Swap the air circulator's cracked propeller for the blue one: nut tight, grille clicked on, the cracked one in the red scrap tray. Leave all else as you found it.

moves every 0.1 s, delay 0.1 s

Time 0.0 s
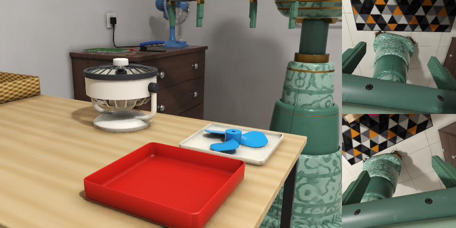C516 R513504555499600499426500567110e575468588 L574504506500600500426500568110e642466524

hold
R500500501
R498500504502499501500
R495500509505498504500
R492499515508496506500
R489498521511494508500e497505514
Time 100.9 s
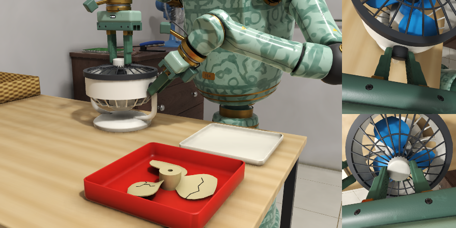C516 R468526475500600500414500551037e446462541 L490543463438571533547500588025e591524439

R499499498
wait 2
R499500498
R499501498500500500528 L498502498500499500535
hold
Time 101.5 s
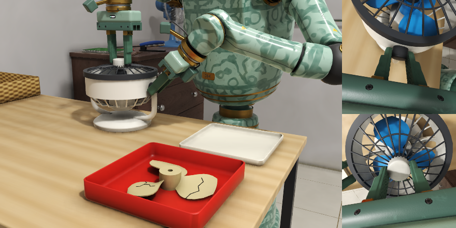C516 R467526475500600500414500551037e446462541 L490543463438571533547500588025e591524439

hold
hold
R499500497 L500501498
R499489498 L507492494
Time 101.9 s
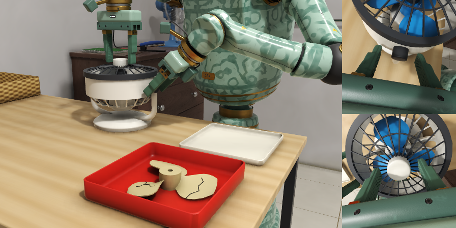C516 R468526475500600500414500551065e446462541 L490543463437571533546500589060e591524439

R498477499 L515483490
R496471503 L520478488
R494473508 L520478488
R491476515 L519478488
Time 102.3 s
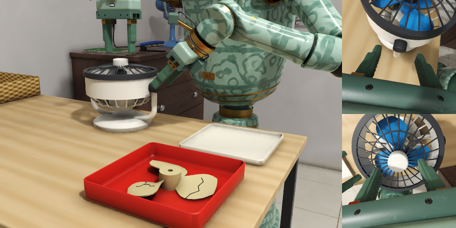C516 R467517476500600500414500551065e446457542 L496537460437571532546500589060e597518436

R489478520 L518477488
R488478523 L519477487
R489479522 L517479488
R493487513 L509487492
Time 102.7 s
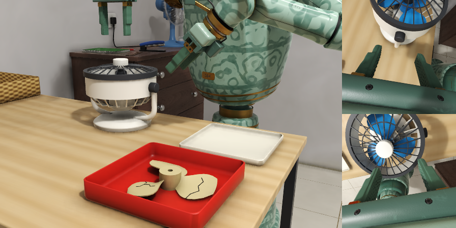C516 R463507484500600500414500551065e442450551 L505526455437571532546500589060e606508432

R496496503
L498501497
hold
hold
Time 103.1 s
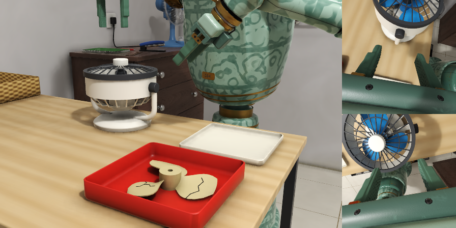C516 R462503488500600500414500551065e440448555 L508523454438571533546500589060e609504431

hold
hold
hold
hold
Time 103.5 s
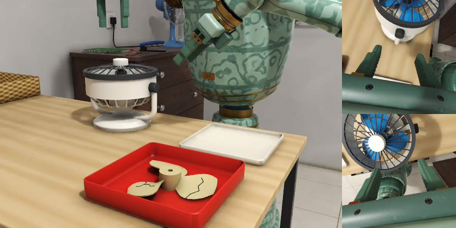C516 R462503488500600500414500551065e441448555 L508523454438571533546500589060e609504432

hold
hold
hold
hold
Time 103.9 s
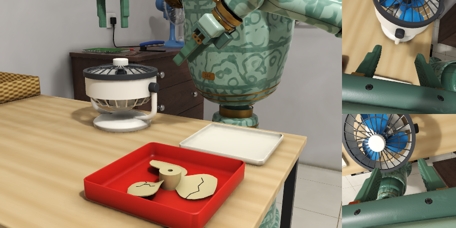C516 R462503488500600500414500551065e441448555 L508523454438571533546500589060e609504432

hold
hold
hold
hold
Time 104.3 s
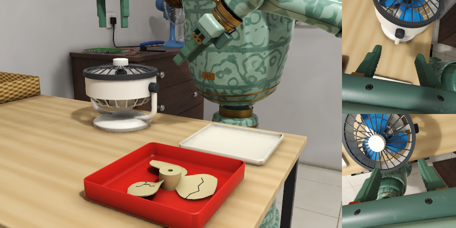C516 R462503488500600500414500551065e441448555 L508523454438571533546500589060e609504432

done
